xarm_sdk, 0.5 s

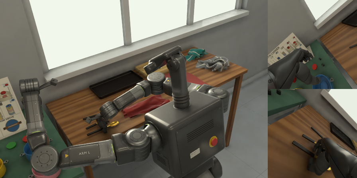R 477 193 -3, 0 0 -100, 100 -8 0, 13, tips 17 27 107, 18 66 107, 6 43 74, -10 40 66, -22 39 60. L 545 464 221, 1 0 -100, -100 0 -1, 72, tips 15 -3 125, 21 -90 126, 4 -91 125, -13 -91 122, -28 -93 108. Base. Camera -510 584 937, 71 -44 -55, -56 -83 -6
right.set_servo_cartesian([477.3, 192.9, -2.5, 179.9, 0.0, 85.5])
right.set_gripper_position(111)
right.move_thumb(17.2, 27.4, 106.8)
right.move_index(17.5, 66.4, 107.3)
right.move_middle(6.2, 43.5, 74.5)
right.move_ring(-9.8, 40.2, 66.4)
right.move_little(-21.7, 39.0, 60.0)
left.set_servo_cartesian([545.5, 463.7, 221.5, -179.6, -0.1, -90.0])
left.set_gripper_position(638)
left.move_thumb(14.8, -3.5, 124.8)
left.move_index(21.3, -90.5, 125.8)
left.move_middle(3.7, -90.5, 125.3)
left.move_ring(-12.9, -91.1, 121.8)
left.move_little(-27.9, -92.8, 108.0)
base.move(0.0, 0.0, 0.0)

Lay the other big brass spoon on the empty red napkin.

right.set_servo_cartesian([477.1, 192.5, -4.8, 179.9, 0.0, 85.5])
right.set_gripper_position(109)
right.move_thumb(17.9, 27.4, 106.0)
right.move_index(17.5, 66.5, 107.3)
right.move_middle(6.1, 43.5, 74.4)
right.move_ring(-9.8, 40.2, 66.0)
right.move_little(-21.6, 39.0, 60.1)
left.set_servo_cartesian([545.4, 463.2, 222.3, -179.6, -0.1, -90.0])
left.move_index(21.3, -90.7, 125.8)
left.move_middle(3.7, -90.7, 125.3)
left.move_ring(-12.9, -91.3, 121.8)
left.move_little(-27.9, -92.9, 108.0)
base.move(0.2, 0.1, 0.0)
